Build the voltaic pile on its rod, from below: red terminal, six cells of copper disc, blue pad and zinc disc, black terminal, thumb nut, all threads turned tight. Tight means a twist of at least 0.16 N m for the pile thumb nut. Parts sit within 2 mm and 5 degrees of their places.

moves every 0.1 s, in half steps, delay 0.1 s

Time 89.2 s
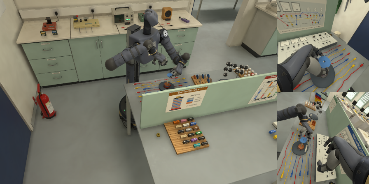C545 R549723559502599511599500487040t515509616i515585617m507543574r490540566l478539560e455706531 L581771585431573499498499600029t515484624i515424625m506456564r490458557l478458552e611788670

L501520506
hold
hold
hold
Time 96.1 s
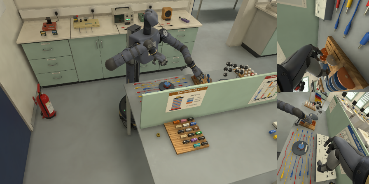C545 R550723559502599511599500487040t515509616i515585617m507543574r490540566l478539560e455706531 L663792602569572509487500599038t515490624i515417625m506457574r490460566l479461559e632769700

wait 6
L500500500
hold
hold
L499510498
L499520498
L500528500
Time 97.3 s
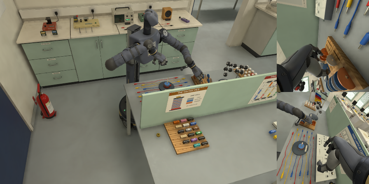C545 R550723559502599511599500487040t515509616i515585617m507543574r490540566l478539560e455706531 L663793602569572509487500599038t515490624i515417625m506457574r490460566l479461559e632769700

L500532500
L500530500
L500524500t500497500i500505500
L498516501t500496500i500506500
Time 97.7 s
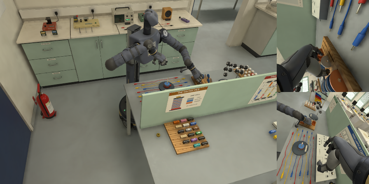C545 R550723559502599511599500487040t515509616i515585617m507543574r490540566l478539560e455706531 L663799601569572509487500599038t515490624i515417625m506457574r490460566l479461559e631771701

L498510501t500496500
Lt500496500i500505500
Lt500496500i500505500
Lt500501500i500501500
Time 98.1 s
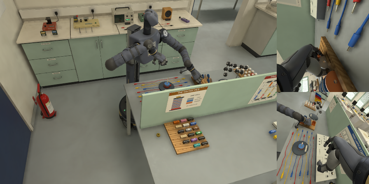C545 R550723559502599511599500487040t515509616i515585617m507543574r490540566l478539560e455706531 L663801602569572509487500599031t515486624i515423625m506457574r490460566l479461559e630772701

Lt501496500i501504500m500500499r500499499l500500499
Lt501494499i501507499m500500497r500500497l500500497
hold
L500498500t500492499i500508499m500500497r500500497
L500492500m500500497r500500497l501499498
